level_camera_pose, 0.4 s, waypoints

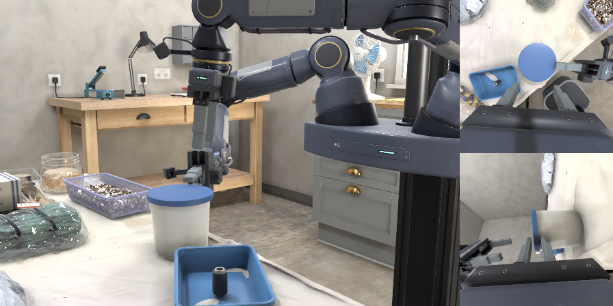R -79 217 867, -17 1 -99, 1 100 0, 19. L -46 112 794, -10 99 2, 17 0 99, 70. Camera 1042, 0 17 99, 100 0 0
R480554467483501401501600500019 L489528449490599502517500599070

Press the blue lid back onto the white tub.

R481554468483501401501600501026
